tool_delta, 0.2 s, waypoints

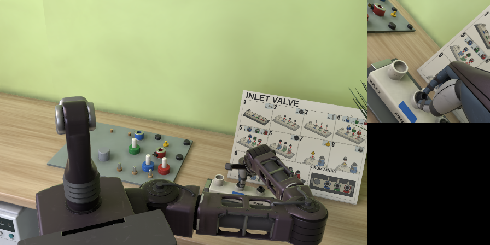R 218 808 1023, -4 100 7, 3 -7 100, 5, tips 12 26 105, 14 50 106, 5 37 58, -8 35 51, -18 34 46. Base. Camera 877, 2 51 86, 100 -5 0

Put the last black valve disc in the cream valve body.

R499502503500500500495t501505499i500495498m500500500r500500500l500500500 B500500500
